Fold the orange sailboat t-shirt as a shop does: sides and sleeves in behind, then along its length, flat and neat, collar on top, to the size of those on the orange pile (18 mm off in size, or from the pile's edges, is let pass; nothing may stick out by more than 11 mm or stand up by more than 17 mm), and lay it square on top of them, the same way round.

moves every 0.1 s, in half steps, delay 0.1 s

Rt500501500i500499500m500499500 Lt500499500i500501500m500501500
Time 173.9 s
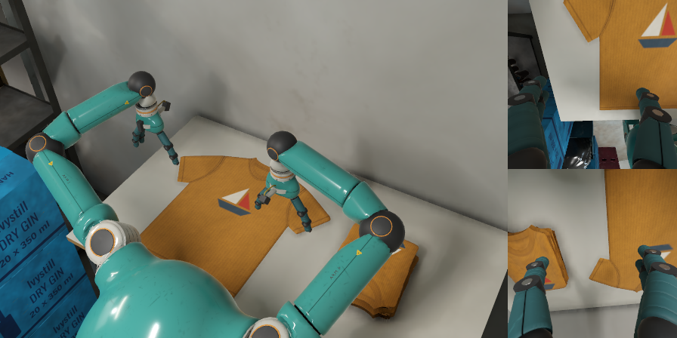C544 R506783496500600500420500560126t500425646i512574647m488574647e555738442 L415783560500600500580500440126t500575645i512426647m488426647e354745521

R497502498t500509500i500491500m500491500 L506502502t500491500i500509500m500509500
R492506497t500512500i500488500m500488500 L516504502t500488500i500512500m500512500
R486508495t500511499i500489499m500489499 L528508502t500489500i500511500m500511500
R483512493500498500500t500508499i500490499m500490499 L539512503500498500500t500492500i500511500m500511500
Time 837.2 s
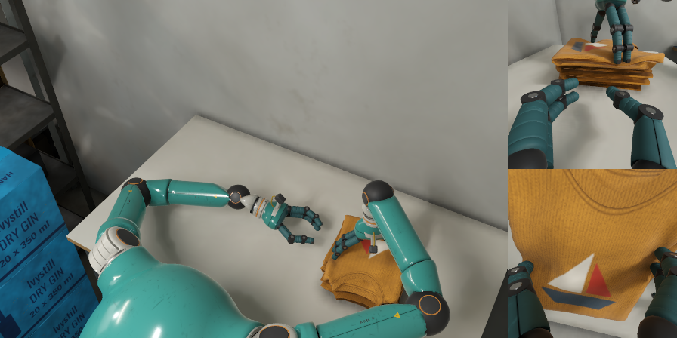C544 R562815486500600500400500509126t500408635i512590636m488590636e577770414 L526818509589521459458500409040t500529646i512472647m488472647e399807539

hold
hold
hold
Rt500502502
hold
hold
Rt500503501i500498502
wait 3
R501502498
R501498498 L500500500
R500490500
R500484500
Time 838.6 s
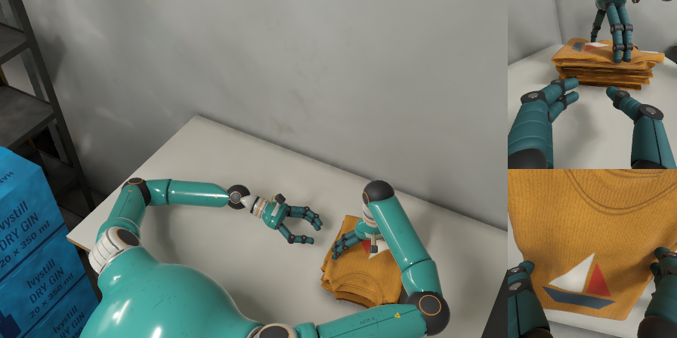C544 R562815485500600500400500509126t500409635i512590636m488590636e577770414 L526819509589521459458500409040t500529646i512472647m488472647e399807539

R500478500
R501472498t500499500i500500499
R501470498503502500500i500501499
R500472500501504498500t500498499
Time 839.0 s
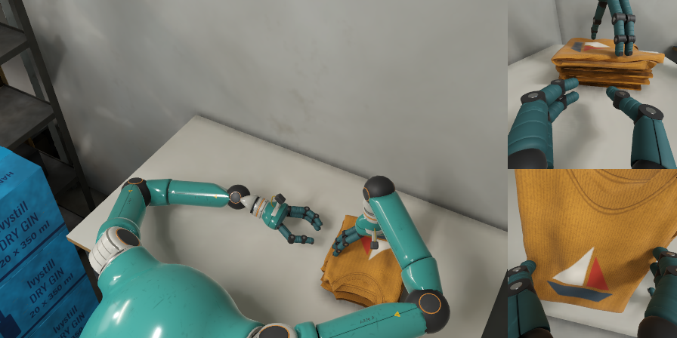C544 R562809485500600500400500509126t500410636i512589637m488590636e577768414 L526818509589521459458500409040t500529646i512472647m488472647e399807539

R494474501500506500500
R490474500499508502500 L500500500
R486474500500510500500e499484504
R481476499500510500500e494472501
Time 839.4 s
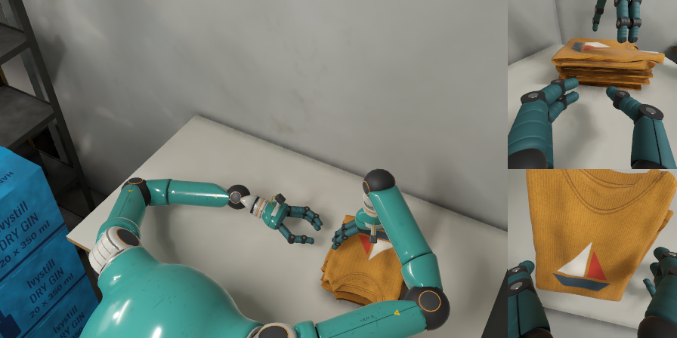C544 R561804485500600500401500513126t500409635i512590636m488590636e577766415 L526818509589521459458500409040t500529646i512472647m488472647e399807539

R480476498500512500500e494468501
R478478499500512500500e495478504
R478480499500510500500e495484507
R478480499500510500500
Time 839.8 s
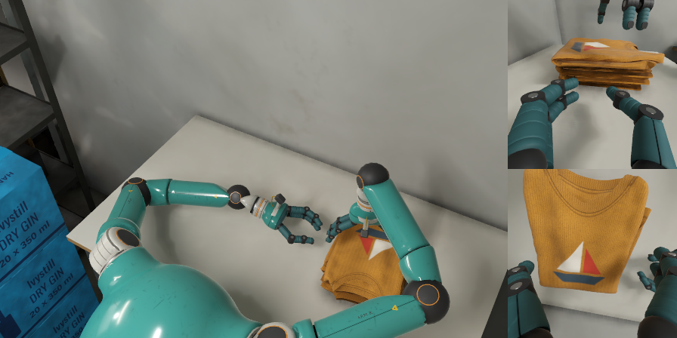C544 R557799485500600501402500522126t500409635i512590636m488590636e576761415 L526818509589521459458500409040t500529646i512472647m488472647e399807540

R478482499500508500500
R477484501500508500500e495484504
R479484502500508500500e493478507
R477484501499508502500e493478507
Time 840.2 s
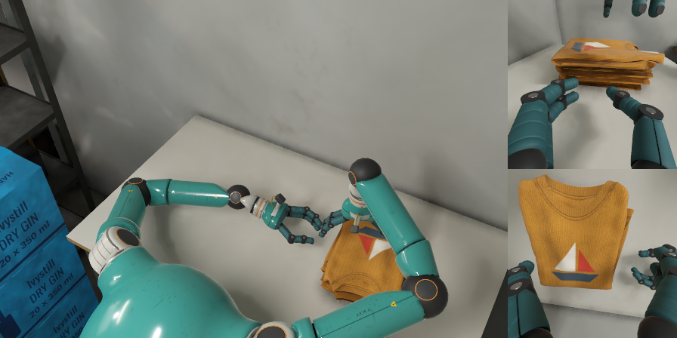C544 R551795485501600501404500529126t500409635i512590636m488590636e574756417 L526819509589521459458500409040t500529646i512472647m488472647e399807540

R476484503499508502500
R476486503500508500500
R475488504500506500500
R472486505500506500500
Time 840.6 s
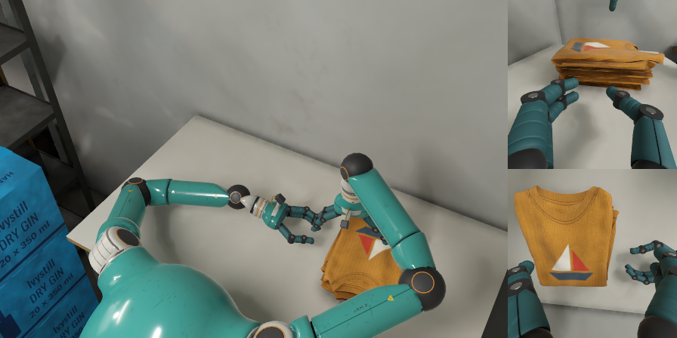C544 R546791486500600500406500535126t500409635i512590636m488590636e573754420 L526818509589521459458500409040t500529646i512472647m488472647e399806539

R472488505500508500500
R473490503500508500500
R476492503500506500500
R480492503500504500500
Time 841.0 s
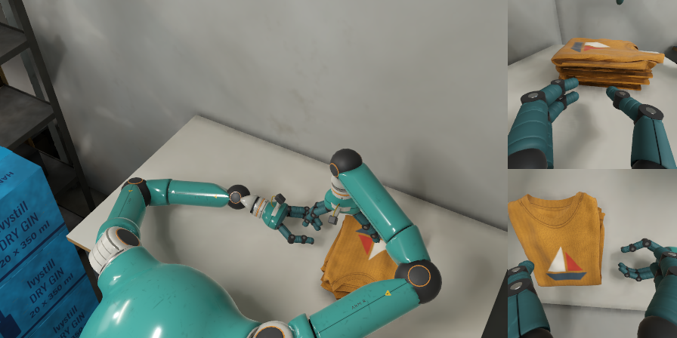C544 R541789486500600500408500539126t500409635i512590636m488590636e572752422 L526818509589521459458500409040t500529646i512472647m488472647e399806539

R485494504500504500500
R490498503
R494500501500502500500
hold
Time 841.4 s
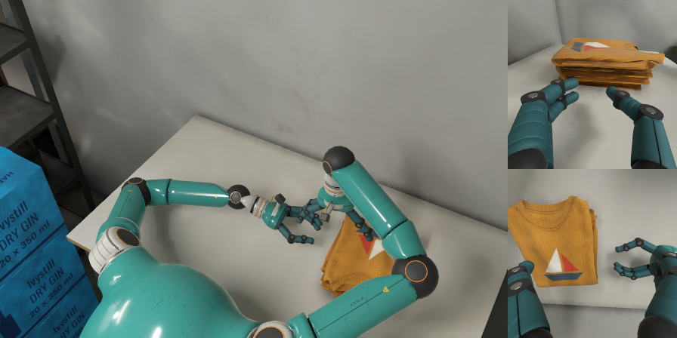C544 R537788487500600500409500542126t500409635i512590636m488590636e570751424 L526818509589521459458500409040t500529646i512472647m488472647e399806539

hold
hold
R502496501e498490496 L497500493499500502500t500497499i500502499m500502499
R502492501e495482497 L495498487498500503500t500493498i500505499m500505499
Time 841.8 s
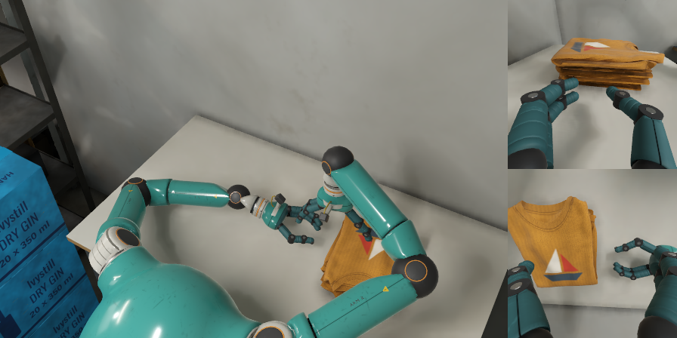C544 R537788487500600500409500542126t500409635i512590636m488590636e570751424 L526818509589521459458500409040t500529646i512472647m488472647e399806539

R500486503e495482497 L492498480499500504500t500497499i500501500m500502500
R499482504e494482498 L491496474498498506500t500495499i500504500m500504500
R501478506e493484503 L489498467497496508500t500502501i500499501m500499501
R501476506e493488507 L487496466499496509500m500499500
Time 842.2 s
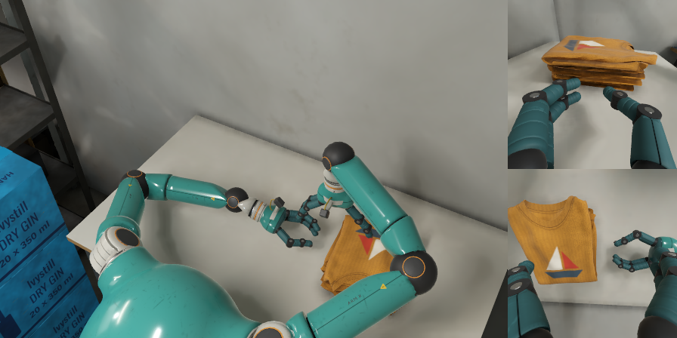C544 R537785488500600500409500542126t500409635i512590636m488590636e569748424 L524818504588524460459497409031t500524645i512475646m488476646e398801542

R499478504e493486503 L490496473500498507500m500498500
R500484503e494488501 L491498474497500508500e505466506
R500484503e496488499 L493500475495498507500t500501500e497518498
R500484503e493486500 L493498475497498508500e493544493
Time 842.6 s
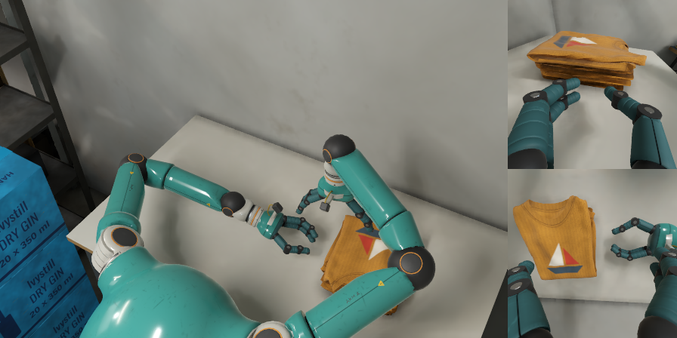C544 R537780489500600500409500542126t500409635i512590636m488590636e568745424 L522818498587529461461494408035t500526646i512474647m488474647e400787544

R500482503e493482500 L493498475497496508500e496546492
R499482504e492484501 L495498472497496508500e503536492
R502484504 L497498473497496508500e506528495
R502488504499500502500 L497498476497498510500e513520495
